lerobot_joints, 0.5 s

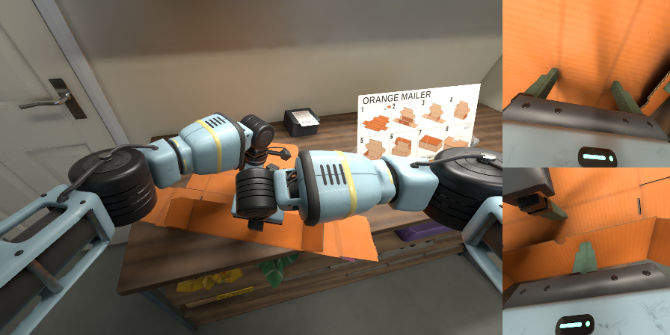R joints 110 14 -98 105 60 -87 103, 480 -10 860, 36 -6 -93, -15 -99 1, 0. L joints 107 -1 -92 48 84 -82 -49, 609 7 835, 0 0 -100, -99 14 0, 99. Torso joints 410. Base. Camera 190 3 1321, 72 3 -69, 4 -100 0
{"right_j1.pos": 109.7, "right_j2.pos": 13.7, "right_j3.pos": -98.4, "right_j4.pos": 104.7, "right_j5.pos": 60.5, "right_j6.pos": -86.9, "right_j7.pos": 102.8, "right_grip.pos": 0, "left_j1.pos": 106.7, "left_j2.pos": -1.0, "left_j3.pos": -91.9, "left_j4.pos": 47.5, "left_j5.pos": 83.9, "left_j6.pos": -82.5, "left_j7.pos": -49.2, "left_grip.pos": 90, "t1.pos": 410.2, "forward.pos": 0.0, "left.pos": 0.0, "turn_left.pos": 0.0}

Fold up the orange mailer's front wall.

{"right_j1.pos": 108.9, "right_j2.pos": 13.4, "right_j3.pos": -100.1, "right_j4.pos": 102.9, "right_j5.pos": 60.7, "right_j6.pos": -84.7, "right_j7.pos": 102.0, "right_grip.pos": 0, "left_j1.pos": 106.2, "left_j2.pos": -1.0, "left_j3.pos": -92.2, "left_j4.pos": 47.7, "left_j5.pos": 83.5, "left_j6.pos": -81.6, "left_j7.pos": -48.8, "left_grip.pos": 91, "t1.pos": 408.4, "forward.pos": -0.1, "left.pos": 0.0, "turn_left.pos": 0.0}
